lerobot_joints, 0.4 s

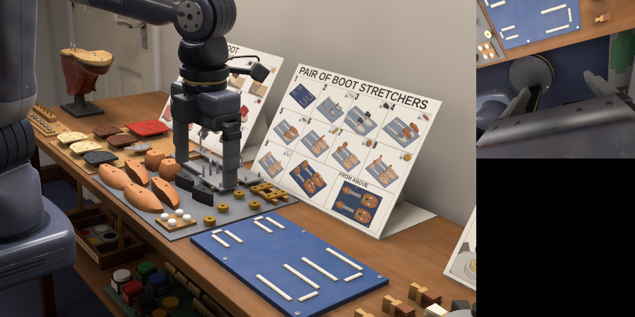R joints 66 23 76 0 80 -66, 238 -405 243, 0 0 -100, 0 -100 0, 110. Torso joints 456. Base. Camera -248 -1080 577, 59 72 -36, 78 -63 2
{"j1.pos": 66.2, "j2.pos": 23.3, "j3.pos": 76.3, "j4.pos": 0.0, "j5.pos": 80.4, "j6.pos": -66.2, "grip.pos": 100, "t1.pos": 455.9, "forward.pos": 0.0, "left.pos": 0.0, "turn_left.pos": 0.0}

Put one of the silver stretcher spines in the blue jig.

{"j1.pos": 65.8, "j2.pos": 22.6, "j3.pos": 75.2, "j4.pos": 0.0, "j5.pos": 82.3, "j6.pos": -66.1, "grip.pos": 100, "t1.pos": 455.9, "forward.pos": 0.0, "left.pos": -0.1, "turn_left.pos": 0.0}
